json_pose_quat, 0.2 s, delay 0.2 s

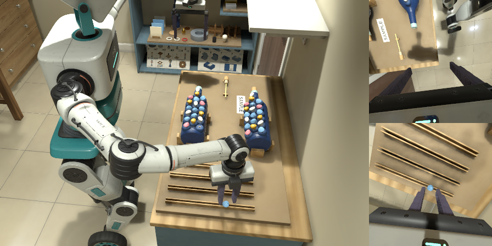R 536 -398 74, 0 0 -100, 99 13 0, 36. L 431 383 253, 0 0 -100, -99 12 0, 128. Base. Camera 385 -976 988, 1 72 -69, 100 -1 0
{"right": {"position": [0.536, -0.398, 0.074], "rotation": [0.001, 0.658, 0.753, -0.001], "gripper": 0.036}, "left": {"position": [0.431, 0.383, 0.253], "rotation": [0.000, -0.663, 0.749, 0.001], "gripper": 0.128}, "base": [0.000, 0.000, 0.000]}

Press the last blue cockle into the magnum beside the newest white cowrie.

{"right": {"position": [0.536, -0.398, 0.056]}}
